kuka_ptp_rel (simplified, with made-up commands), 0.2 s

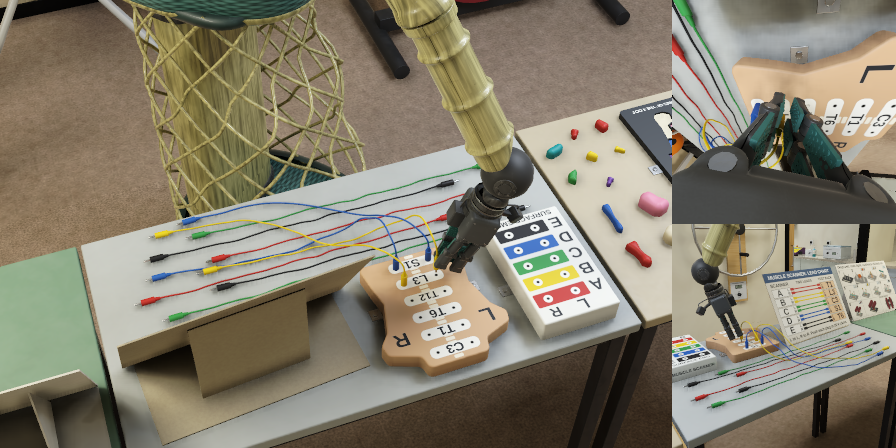R joints 118 20 4 92 142 47 -12, 703 -415 84, -30 -17 -94, 49 -87 1, 11. Torso joints 765. Camera 1133 -1498 1464, -35 57 -74, 86 50 -2

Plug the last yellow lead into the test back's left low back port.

PTP_REL {A1 -0.68, A2 -0.01, A3 0.22, A4 -0.59, A5 0.06, A6 0.46, A7 -0.12}
GRIP(0.0)
